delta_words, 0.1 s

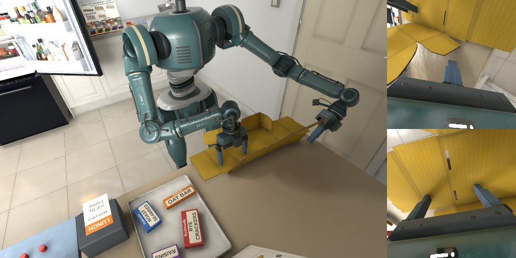R 105 638 594, 5 99 -10, 88 0 47, 104. L 430 619 642, -63 71 -31, 64 70 31, 0. Base. Camera 1513, -5 63 77, 100 8 0

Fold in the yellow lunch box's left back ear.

R left 2 down 12 away 2 tipaway 1 close 1 L left 26 down 7 away 3 tipnear 2 ccw 1 tipleft 2 B500500500
